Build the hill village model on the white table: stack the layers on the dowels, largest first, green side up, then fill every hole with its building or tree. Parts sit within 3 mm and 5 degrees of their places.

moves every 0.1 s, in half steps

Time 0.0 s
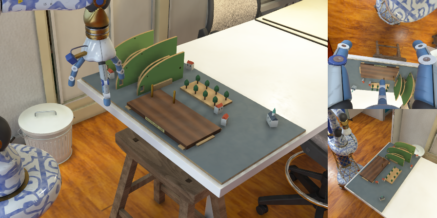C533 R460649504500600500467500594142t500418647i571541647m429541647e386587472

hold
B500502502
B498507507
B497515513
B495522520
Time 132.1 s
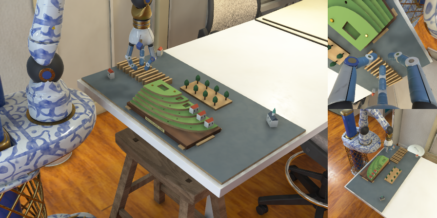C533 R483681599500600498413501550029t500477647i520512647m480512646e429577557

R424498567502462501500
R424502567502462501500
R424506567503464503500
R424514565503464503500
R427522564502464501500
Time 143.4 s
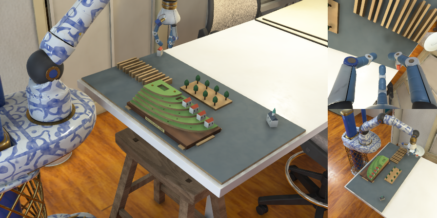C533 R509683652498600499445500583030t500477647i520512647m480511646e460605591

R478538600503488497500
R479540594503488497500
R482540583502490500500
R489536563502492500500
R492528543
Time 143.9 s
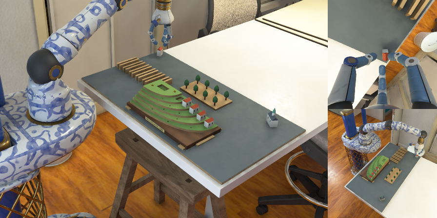C533 R505693675499600499437500577030t500477647i520512647m480511646e461624608

R495516522503496497500
R500506508502498500500
hold
hold
hold
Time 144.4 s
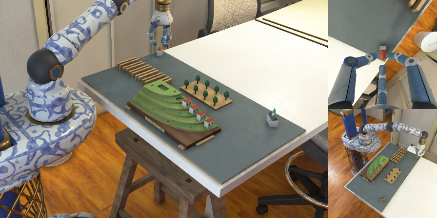C533 R504695678499600500436499577030t500477647i520512647m480511646e461628610

hold
R500500500
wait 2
R498514499500498498500t500498500i502501499m497502500
R496528499
R496532499500498498500t500498500i502501500
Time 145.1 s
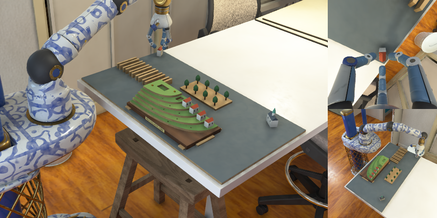C533 R504699678500600500435500576034t500475647i521513646m478512646e461627610

R500528500
R500516500
hold
hold
hold
Rt500505500i495497500m504498500
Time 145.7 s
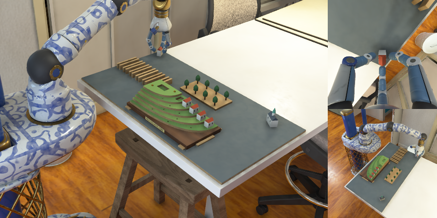C533 R504702678500600500435500576035t500475647i522513647m478513646e461628610

hold
Rt500505500
Rt500505500i495497500m504498500
Rt500505500i495497500m504498500
Rt500505500i495497500m504498500
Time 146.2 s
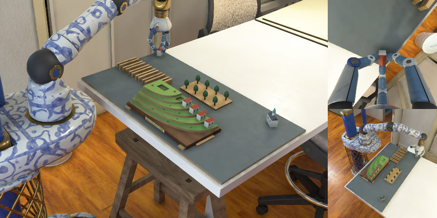C533 R504702678500600500435500576021t500482647i516510647m483510646e461628610

Rt500500499i499499499m504498500
Rt500500499m504497500
Ri500499499m504497500
Rm502499500
Rt500504499i495497498m503499498
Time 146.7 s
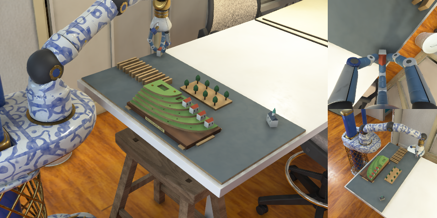C533 R504702678500600500435500576018t500482647i516510647m487507647e461628610

Rt500505498i493496497m504498497
R502492493i493495497
R505478480500502502500
R508466459500506502500m503498499
R512462435499510504500
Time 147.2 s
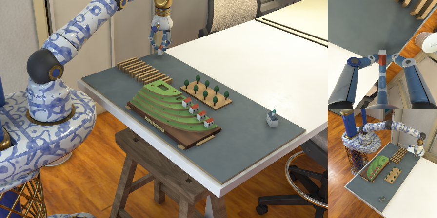C533 R505697672500600500437500577016t500483646i514509647m488507646e461622607

R514458418498512507500
R518458407498514507500
R520460400498514507500
R520464398498514507500
R521470398496514507500
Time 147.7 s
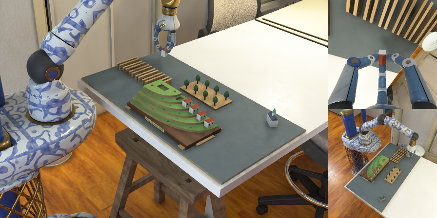C533 R509687647494600500447497585016t500483646i514509647m488507646e462605590

R521476396496514507500
R520480394496514509500
R520486392496514509500t500505498i496494497
R520492394496514507500
R522496393498514507500
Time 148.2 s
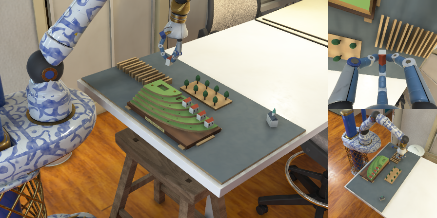C533 R514684618488599499459496591016t500483646i515509646m488507646e461595575

R522498393498516507500
R520500392496516507500
R520500394496514507500
R520500394498514507500
R520498394498514507500
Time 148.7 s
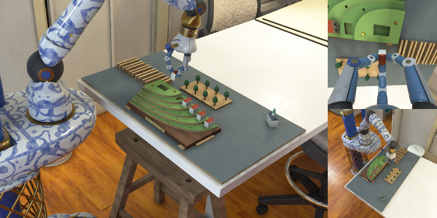C533 R519684590481598500472495596016t500483646i515508646m488507646e461592563

R520498394496514507500
R519500402496514507500
R518502415498512507500
R511504437499508504500
R506512466
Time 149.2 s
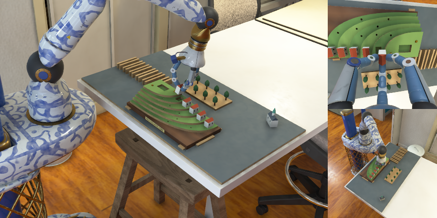C533 R522684568476597500482495598016t500483646i515508646m488507646e463593555

R502514485498502500500m502499499
R503510495
hold
R500500500
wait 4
R498502499501502498500
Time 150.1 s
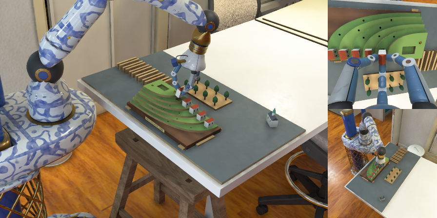C533 R523686567476597500483496598016t500483646i515508646m488507646e464593554

R498504499502502493500
R498506499
R500508500501500496500
R500508500
R500506500
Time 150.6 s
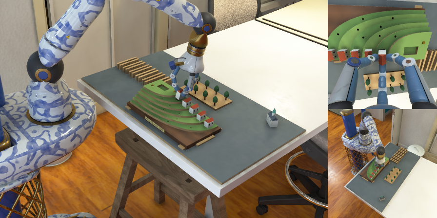C533 R522688567480598501484496599016t500483646i515508646m488507646e463592554

R504504499
R506502500500500498500
R500500500498500490500
R494500501497500480500m501499499
R490502501497500474500t500503499i496496498m500499500
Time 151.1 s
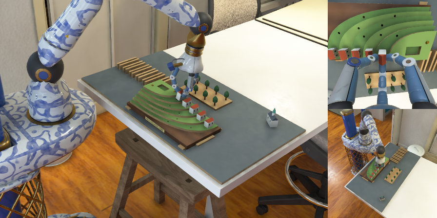C533 R523689567487599500484498599016t500483646i515508646m488507646e460590554

R488502501497500474500
R492502502498500484500m500499500
R496504501499500494500t500505498
R500506500
R498504500
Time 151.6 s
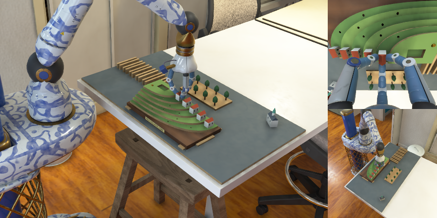C533 R521690567499600498484502599017t500482647i515509646m487507646e453586554

hold
R500500500
hold
hold
R500500500t500503499i497497499m501500500
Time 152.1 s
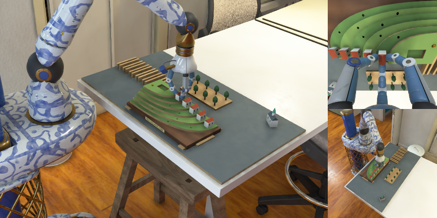C533 R521690567499600498484502599017t500482646i515509646m487507646e454586554

R500502500t500501500i499499500m501500500
Rt500499500i501500500m499500500
Rt500499500i501500500m499501500
Rt500498500i502501500m498501500
R500498500t500497500i502501500m497502500
R500492500t500496500i504502500m496502500
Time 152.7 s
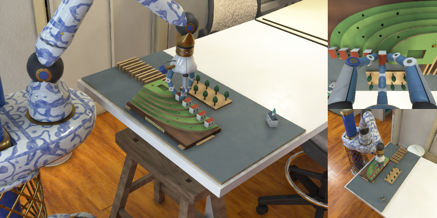C533 R521690567499600498484502599022t500479647i517510647m485508646e454586554

R500482500m495503500
R500468500t500499500
R500456500
R500446500
R500442500m499501500
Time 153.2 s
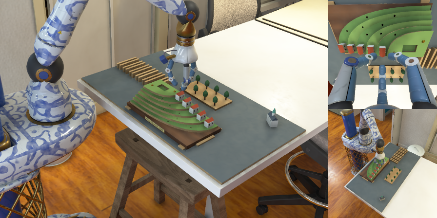C533 R521680567499600498484502599029t500478647i520512647m481511646e450584554

R500448500
R500458500
R500476500
hold
hold
hold
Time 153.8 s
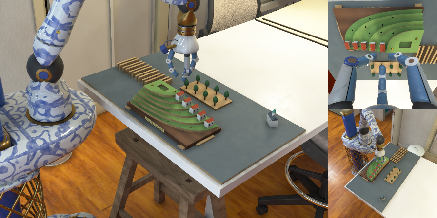C533 R521672567499600498484502599029t500477647i520512647m480511646e447583553

B500498500
B500492500
B501483500
B501474500
B501465501
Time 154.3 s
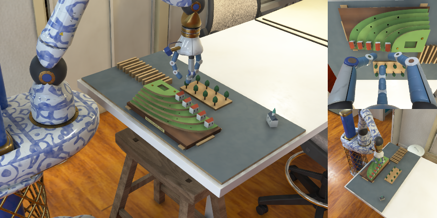C533 R526672562499600498484502599029t500477647i520512647m480511646e451583549

B501459501
B501453501
B501449501
B501446501
B501445500
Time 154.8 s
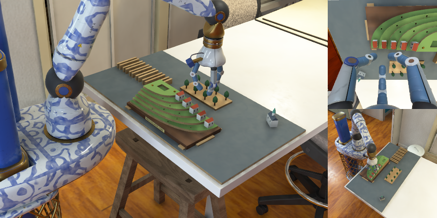C533 R542672544499600498483502599029t500477647i520512647m480511646e468583530

B501446500
B501449501
B501453501
B501458501
B501465500
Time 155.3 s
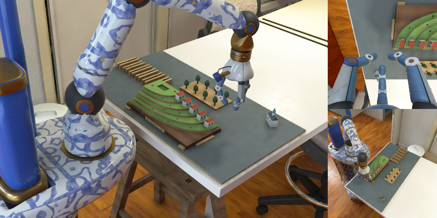C533 R560673524499600498483502599029t500477647i520512647m480511646e485583510

B501473500
B500482500
hold
R498498500
hold
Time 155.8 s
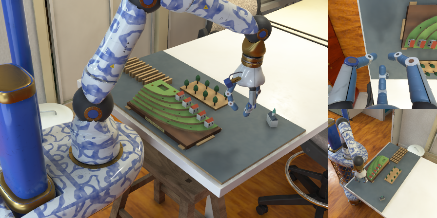C533 R565672518499600498483502599029t500477647i520512647m480511646e491583504

hold
hold
hold
R503494503500506500500t500498500i501500500m499501500
R508490508500514500500t500493500i506503500m494503500
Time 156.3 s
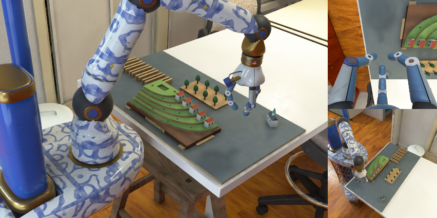C533 R565672518499600498485502599030t500477647i520512647m480512646e491583504

R514494513500524500500t500487500i511506500m489506500
R518498516500532500500m490506500
R521500517500536500500
R523500519500538498500
R522500521500540498500
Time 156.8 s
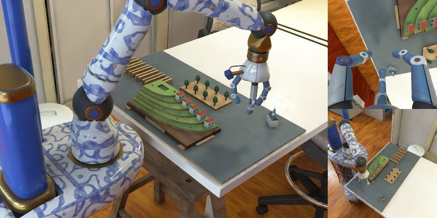C533 R570671523499600498513502599055t500464647i530518647m469518646e495585507

R522500521502540500500
R522500521502540500500
R523500519500540498500
R524500521500538498500
R524500521500538498500
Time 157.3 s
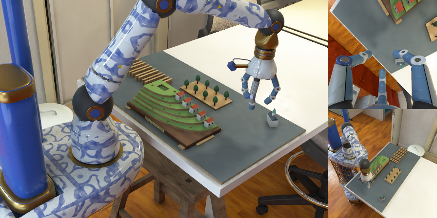C533 R576671528499600499548502587055t500464647i531518647m469518646e500589511

R522500521500540500500
R521500519502540500500
R521500519501538498500
R521500519500538498500
R522500521500540498500
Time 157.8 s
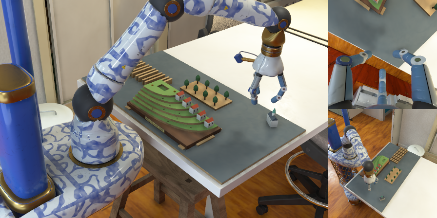C533 R582671533499600499577501564055t500464647i531518647m469518646e505593515

R524502521500540500500
R523502519502538500500
R522502521501538498500
R521506519500540498500
R521510519500540498500
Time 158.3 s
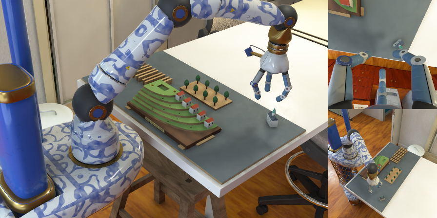C533 R588672539499600499595501532055t500464647i531518647m469518646e511599520

R524514521500538500500
R521518519502538500500
R521522519501538498500
R521526519500540498500
R524530521500540498500
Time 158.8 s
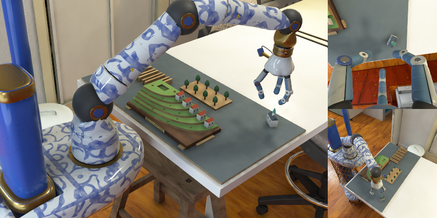C533 R594677544499600499600501496055t500464647i531518647m469518646e516606525

R524536521500538498500
R521536517501536498500
R519534518501532498500
R514528513500526500500
R508520508500518500500
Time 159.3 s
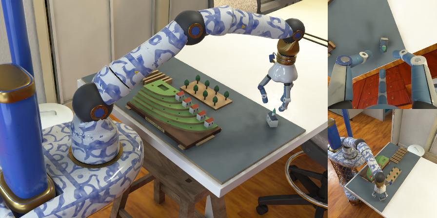C533 R600686549500600499594500465055t500464647i531518647m469518646e522615529

R505512505
R502506501501504498500
hold
R500500500500500500500
hold
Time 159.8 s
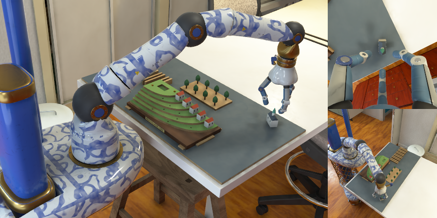C533 R600688549501600500592499461055t500464647i531518647m469518646e522616529

hold
hold
R499516504t500503500i497498500m502499500
R500536506t500506500i495497500m504497500
R499550504
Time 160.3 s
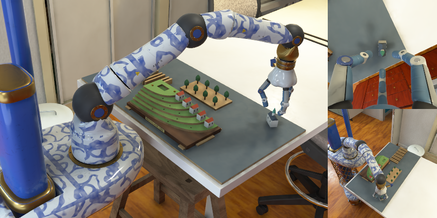C533 R601692550500600500592500461051t500467647i529517647m471517646e523617530

R498552500t500505500i495497500m504498500
R500546500500500500500t500505500i495497500m504498500
R500536500t500505500i495497500m504498500
R500520500t500505500i495497500m504498500
Rt500505500i495497500m504498500
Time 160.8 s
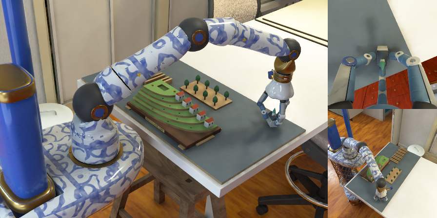C533 R600702550500600499592500461036t500475647i522512647m476514646e524620531

Rt500505500i495497500m504498500
Rt500505500i495497500m504498500
Rt500501500i499499499m504497500
Rm504497500
Rm504497500
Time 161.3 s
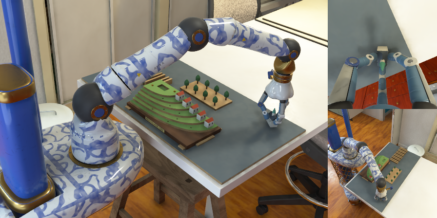C533 R600702550500600500592500461027t500478647i519511647m481511647e524620531

R498498500t500503499i497498499m501500500
R488484503t500507498i493496498m504498498
R477468506500496500500t500508497i491495496m505497497
R455454511502492500500i491494496m506496497
R435448519504488499500
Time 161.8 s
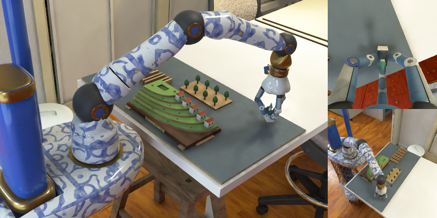C533 R595697552501600500593499464024t500480647i517511647m483510646e519613531

R419446523504486499500i493493497
R411446525504484499500
R409450525504484501500
R406456526506484500500
R402464527506484500500
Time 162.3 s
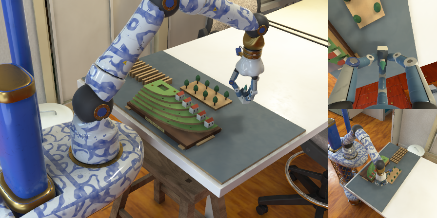C533 R572684559502600505597499477024t500480647i517511647m483510646e500593528

R398470528504482501500
R398480530504482501500
R398490530506482500500
R396496529506482500500
R396500529506482499500
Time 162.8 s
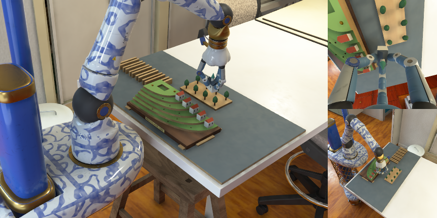C533 R545679567503599511600498493024t500480647i517511647m483509646e481582521

R396502529506482499500
R398504528504480501500
R398504528504480501500
R402506529506482500500m505498498
R413506524506486500500
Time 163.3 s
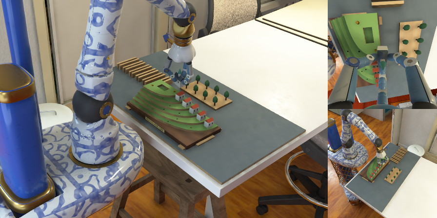C533 R518681575502599517599496511024t500480647i517511647m483510646e469578514

R429508520504488501500
R454512514502492501500
R477516506500496500500
R490514502500498500500i493492496
hold
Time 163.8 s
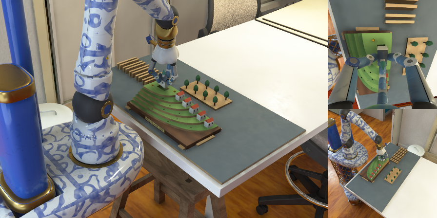C533 R507684578502598518598495517024t500480647i518511647m483510646e466577513

hold
hold
Rt500506498i494494497m503498499
R500500500t500505498i495495497m502499499
hold
hold
